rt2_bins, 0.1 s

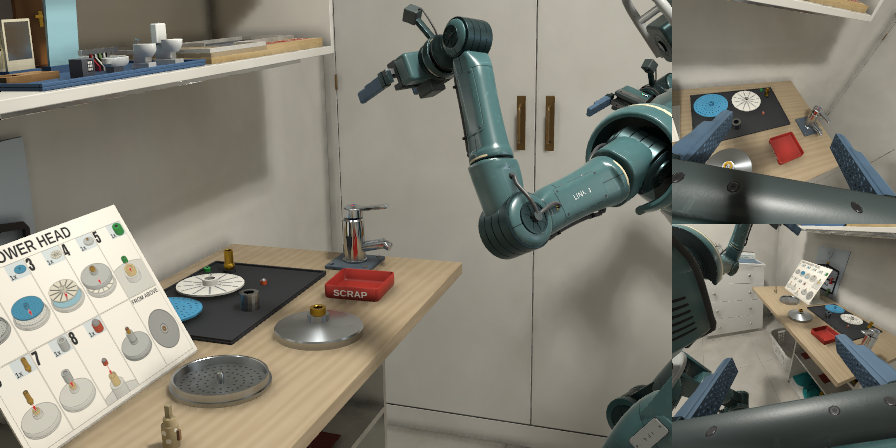R 291 -182 321, 13 96 -24, 94 -5 33, 110. L 402 436 446, 88 -17 -44, -17 -98 3, 110. Base. Camera -578 1593 606, 68 -69 -25, -72 -69 -4

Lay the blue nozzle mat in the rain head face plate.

0 128 128 128 128 128 128 0 128 128 128 128 128 128 0 134 137 132
